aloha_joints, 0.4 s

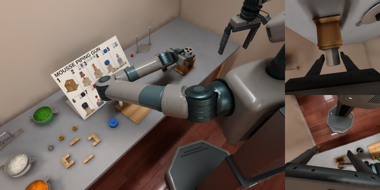R joints 107 31 -71 134 -60 99 -72, 361 -110 298, 0 0 -100, 0 100 0, 128. L joints 65 48 -82 126 38 -27 34, 575 2 130, 43 -82 -38, 88 47 0, 68. Torso joints 691. Base. Camera -221 516 888, 59 -15 -79, -29 -96 -3
[1.127, 0.830, -1.434, 2.201, 0.662, -0.478, 0.598, 0.53, 1.869, 0.537, -1.231, 2.341, -1.040, 1.727, -1.251, 1.00, 0.691, 0.000, 0.000, 0.000]

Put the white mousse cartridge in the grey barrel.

[1.140, 0.832, -1.434, 2.206, 0.673, -0.483, 0.599, 0.53, 1.869, 0.537, -1.231, 2.340, -1.039, 1.727, -1.251, 1.00, 0.691, 0.000, 0.000, 0.000]
